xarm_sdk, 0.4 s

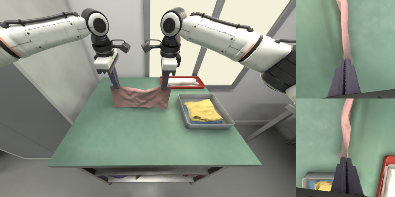R 547 -78 167, 13 -1 -99, 99 -5 13, 2. L 559 157 165, 14 -1 -99, -99 5 -14, 2. Base. Head 0 43. Camera 153 0 456, 73 0 -68, 0 -100 0
right.set_servo_cartesian([547.0, -77.6, 166.6, 172.4, 0.4, 87.0])
right.set_gripper_position(12)
left.set_servo_cartesian([559.2, 156.8, 165.0, -172.2, 0.1, -93.2])
left.set_gripper_position(13)
base.move(0.0, 0.0, 0.0)
head.move(0.0, 42.9)

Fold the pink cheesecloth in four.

right.set_servo_cartesian([580.3, -107.1, 171.7, 168.8, 0.2, 89.8])
left.set_servo_cartesian([581.7, 128.4, 170.7, -168.6, 0.4, -90.4])
left.set_gripper_position(25)
